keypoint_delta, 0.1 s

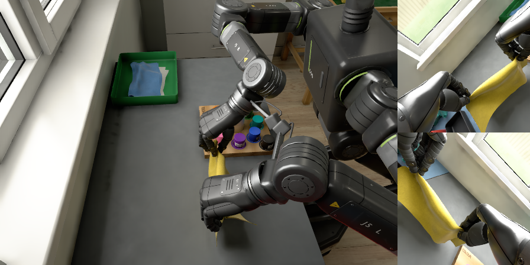R 44 552 440, 0 100 0, -97 0 -25, 0, tips 14 36 125, 20 50 125, 3 50 126, -13 47 122, -28 49 109. L 45 514 258, 0 100 0, 98 0 -19, 0, tips 16 -41 125, 24 -51 126, 4 -46 125, -13 -47 122, -28 -49 109. Base. Camera 687, 0 74 67, 100 0 0

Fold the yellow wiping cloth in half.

R498500500499499500499499500t505531486i499483493m502491496r500500500l500500500 L498499500499500500499500500t503471485i495518492m501508496r500501500l500500500 B500500500
